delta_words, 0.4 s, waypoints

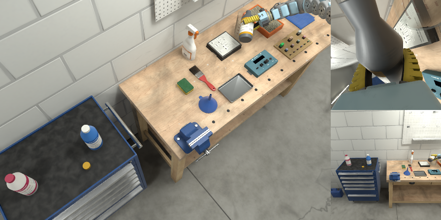R 488 1287 1236, -90 41 -17, 40 91 9, 73. Base. Camera 1396, -1 89 45, 100 1 0

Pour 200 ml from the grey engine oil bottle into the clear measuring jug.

R left 1 up 2 away 1 tipnear 3 cw 1 close 10 B500500500
